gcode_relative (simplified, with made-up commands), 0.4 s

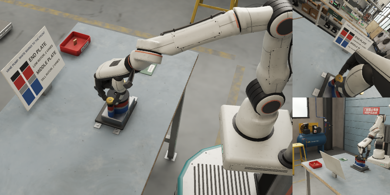R 638 79 134, 0 1 -100, 93 -37 0, 10, tips 21 46 176, 22 90 177, 9 64 89, -14 61 79, -31 59 72. Base. Camera 479 975 1097, 2 -69 -72, -100 -7 4

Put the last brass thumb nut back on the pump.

G91 G1 X-0.1 Y0.5 Z-0.4 A0.2 B-0.3 C-32.2 S0.0
M100 (thumb) 0.0 -3.9 1.7
M100 (index) -0.6 2.9 0.9
